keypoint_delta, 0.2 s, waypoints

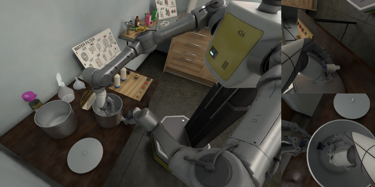R -96 621 463, 57 73 38, -29 61 -73, 0, tips 27 86 101, 31 119 131, 5 43 70, -11 40 63. L -22 664 393, -70 71 8, -40 -30 -86, 13, tips 16 -36 134, 26 -67 135, 7 -64 135, -11 -47 60. Base. Camera 710, 6 73 68, 100 -9 0

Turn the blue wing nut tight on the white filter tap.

R500496506503498500503498500t500499500i500500500m501499500r500500500 L485498467532517571523495551t498474489i497516494m500509496r500500500 B500500501
